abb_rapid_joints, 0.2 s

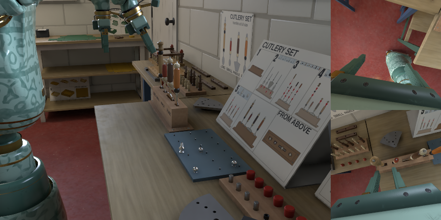R joints 121 4 -112 93 108 -81 -65, 530 28 221, 44 -1 -90, -2 -100 0, 34. L joints 134 69 -128 126 -112 95 -156, 387 317 190, 0 0 -100, 0 -100 0, 110. Torso joints 305. Base. Camera 295 -1134 402, 22 92 -33, 97 -24 -1
T_ROB_R: MoveAbsJ [121.3,4.2,-112.0,93.3,108.1,-81.1,-65.3], vmax, fine, tool0;
T_ROB_R: g_MoveTo 33.6;
T_ROB_L: MoveAbsJ [133.9,69.1,-127.7,126.4,-111.5,95.4,-156.1], vmax, fine, tool0;
T_ROB_L: g_MoveTo 110.0;
Set_torso [304.9];
Set_base [0.0,0.0,0.0];

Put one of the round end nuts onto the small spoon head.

T_ROB_R: MoveAbsJ [122.4,10.6,-114.7,101.2,108.1,-79.3,-62.8], vmax, fine, tool0;
T_ROB_L: MoveAbsJ [134.1,69.1,-127.6,126.5,-111.5,95.7,-156.2], vmax, fine, tool0;
Set_torso [303.4];
Set_base [0.0,0.1,0.0];
